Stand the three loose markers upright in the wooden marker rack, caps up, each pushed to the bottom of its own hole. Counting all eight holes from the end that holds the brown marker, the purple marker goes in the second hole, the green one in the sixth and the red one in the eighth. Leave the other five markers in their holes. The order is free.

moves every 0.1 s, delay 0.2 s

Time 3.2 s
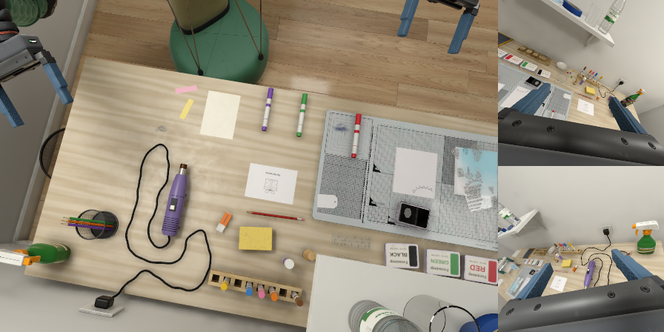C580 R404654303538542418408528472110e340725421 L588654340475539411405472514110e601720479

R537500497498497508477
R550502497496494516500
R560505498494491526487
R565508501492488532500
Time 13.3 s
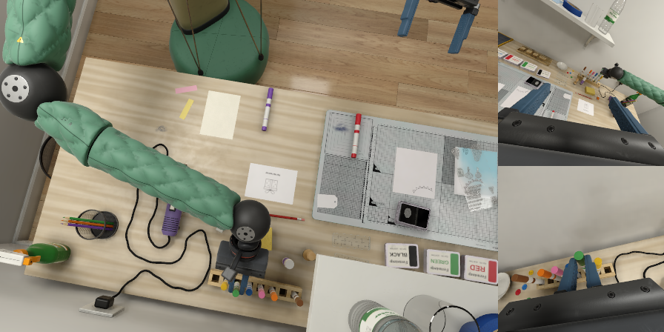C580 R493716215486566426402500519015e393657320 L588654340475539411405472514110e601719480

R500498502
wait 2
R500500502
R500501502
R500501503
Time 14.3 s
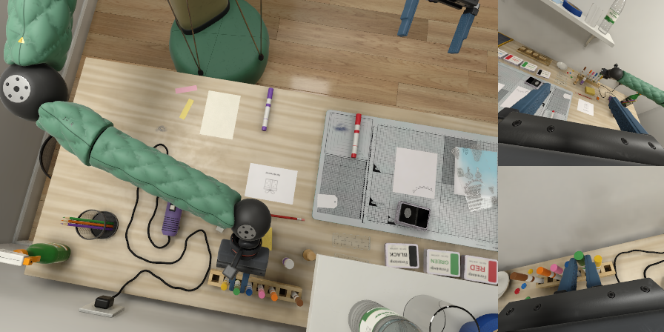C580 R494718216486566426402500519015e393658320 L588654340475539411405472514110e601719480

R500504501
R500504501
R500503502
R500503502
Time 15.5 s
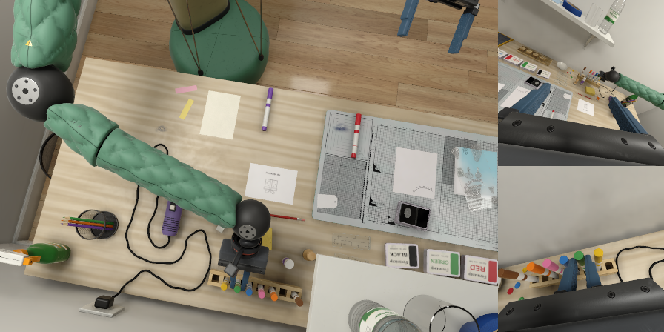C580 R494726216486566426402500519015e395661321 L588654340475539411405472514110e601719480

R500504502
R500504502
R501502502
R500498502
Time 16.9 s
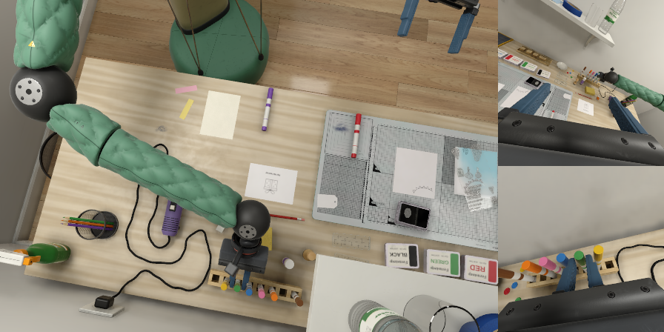C580 R494728216486566426402500519025e395662321 L588654340475539411405472514110e601719480

R501493505
R502489511
R504483522
R505479534500499501505
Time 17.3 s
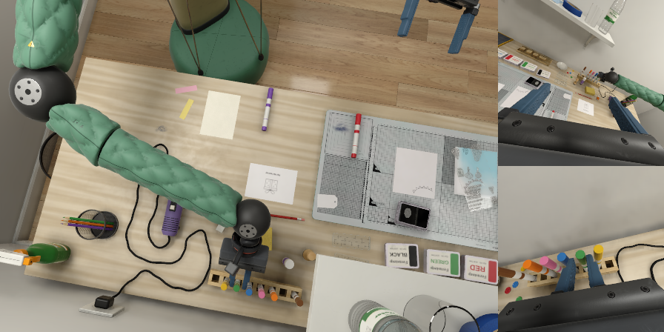C580 R494727217486566426402500519021e395662321 L588654340475539411405472514110e601719480

R508480548502492509500
R510486560505482520510
R510493564507475528500
R511498566508470533506e501485495
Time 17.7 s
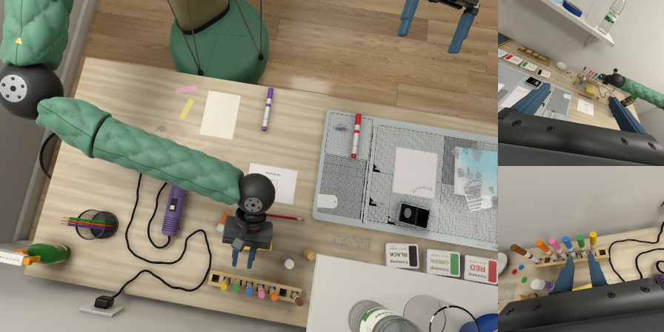C580 R497720232486566426401491511031e390660321 L588653340475539411405472514110e601719480

R511501564509468534500
R511503565509466535505
R510505564509466534500
R510506565509466534503
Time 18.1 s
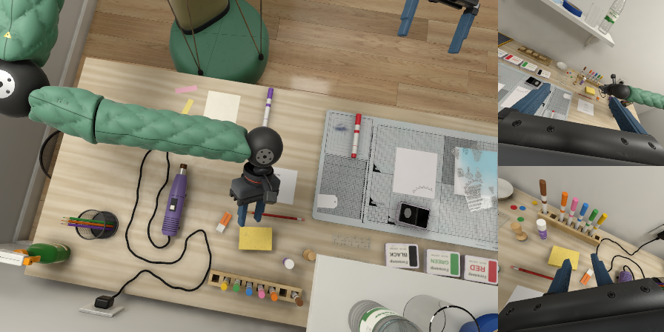C580 R501720259487568428420450468042e387653320 L588654340475539411405472514110e601720479

R510507565509466534500
R511508564509466533500e523491493
R511510564509465533500e527489492
R511511564508465533500e533490492
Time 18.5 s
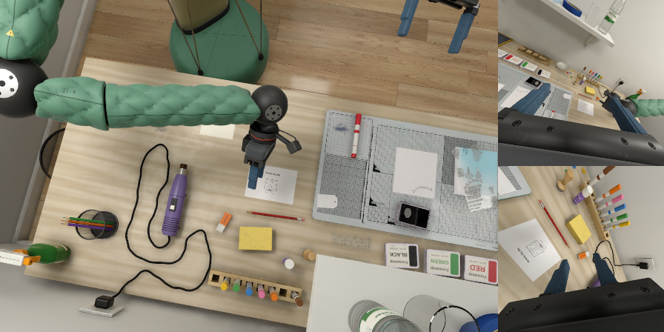C580 R505723285488571430475430433045e390649318 L588654340475539411405472514110e601720479

R510513563508465532500
R511513564508464532500
R510515562508465532500
R510516564508464532500
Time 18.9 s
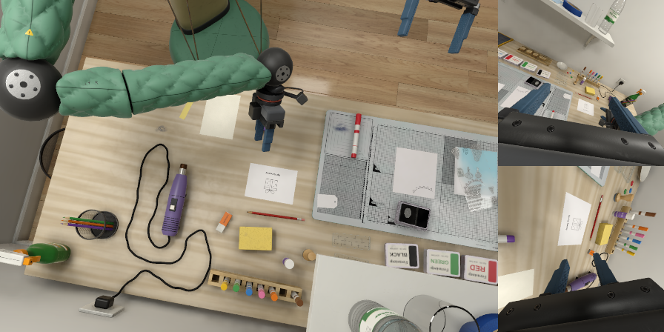C580 R509728311489573433541442430045e400644315 L588654340475539411405472514110e601719479

R510518562508465531500
R510519562508465530500
R509520556506472524500
R508521550504481516500
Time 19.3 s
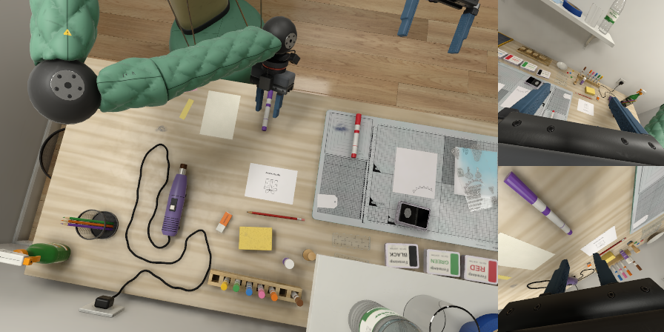C580 R514735336490576435590479461045e418642313 L588654340475539411405472514110e601719479

R505518537502491508500
R503513525501497503500e521511504
R501506513
hold
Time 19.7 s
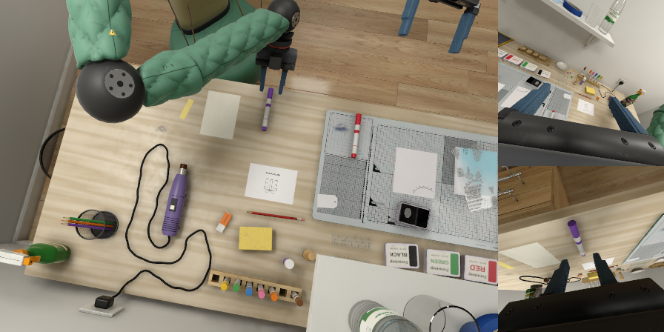C580 R517743354489576436599500483045e436646315 L588654340475539411405472514110e601719479

R499500501
hold
hold
hold
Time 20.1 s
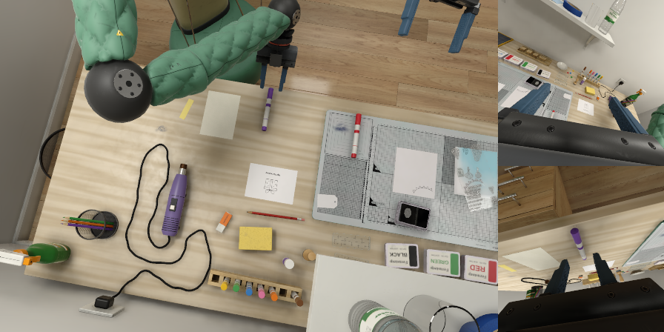C580 R517745356489577437599500483045e439648316 L588654340475539411405472514110e601719479

hold
hold
R498499500
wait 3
R499504501
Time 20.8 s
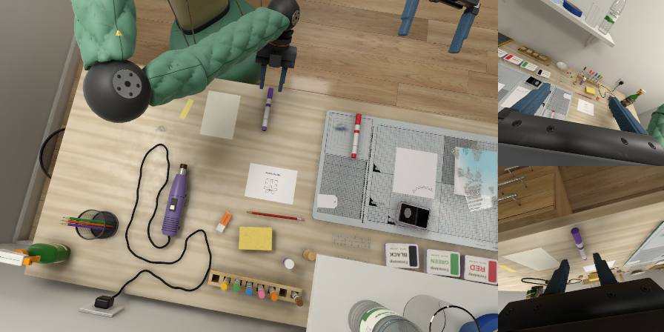C580 R517745356489577437599500483045e438648316 L588654340475539411405472514110e601719479

R499512502
R499521502
R499527502500501500483
R499524501
R499518501
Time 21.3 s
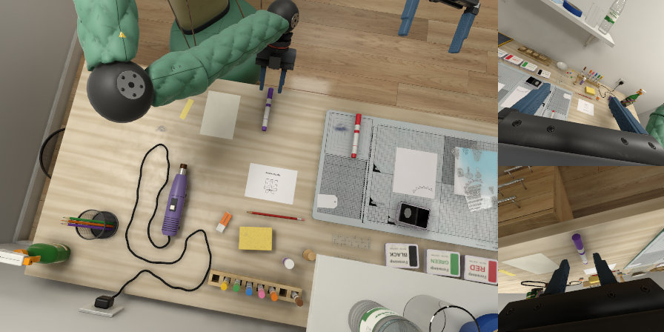C580 R516750357489577437599500483045e439651317 L588654340475539411405472514110e601719479

R500508501
R500501501
hold
R499498501500500500472
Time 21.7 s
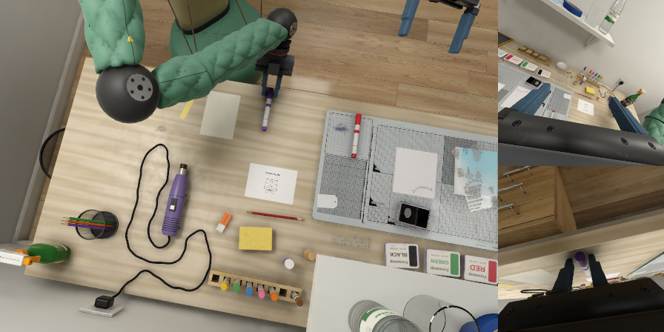C580 R516758357489577437598500482028e440656318 L588654340475539411405472514110e601719479

hold
hold
hold
hold
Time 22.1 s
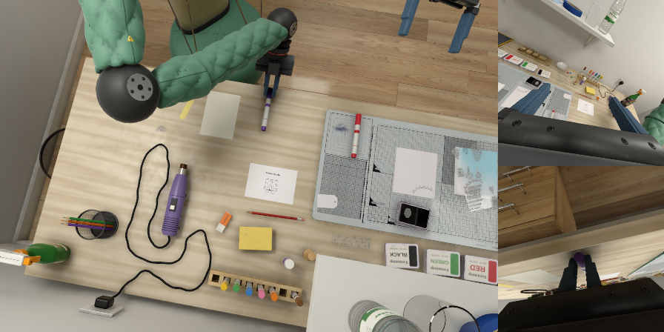C580 R516758357489577437598500482015e440656318 L588654340475539411405472514110e601719479

hold
R500492498
R501483494
R502471485499502498500
R503463477499506495500
R504455465497516487500
R506451456494526478500
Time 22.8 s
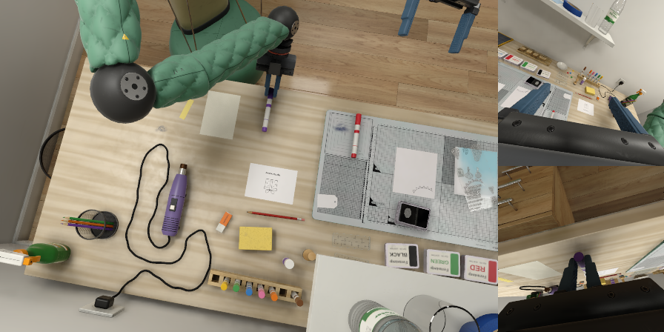C580 R517752354489577437598499481015e438651317 L588654340475539411405472514110e601719479

R506452450492533472500
R506455447491535470500
R507458445491535470500
R507461443491535469500
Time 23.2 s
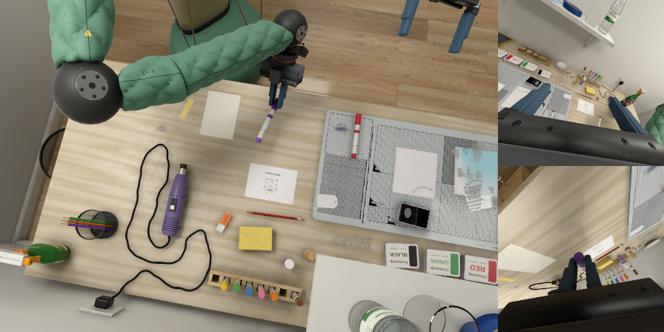C580 R520733336489576435582471451015e424645314 L588654340475539411405472514110e601719479

R507464441491535468500
R507468439491535468500e487505502
R507471438490534468500e493506502
R507474437490534468500e495509502
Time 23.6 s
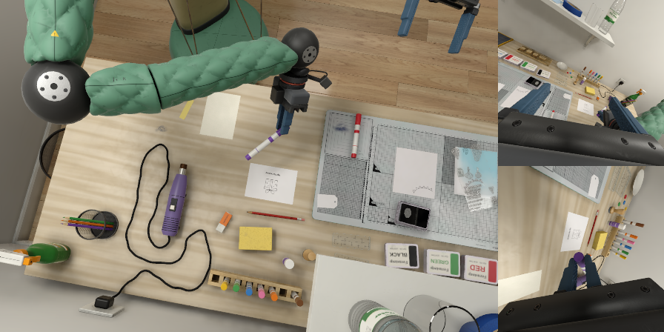C580 R522717312488573433528437427015e412645314 L588654340475539411405472514110e601719479

R506478435490533467500e499513503
R506481435490532467500e503514503
R505485434490533467500e508516503
R505488433490533466500e513518503
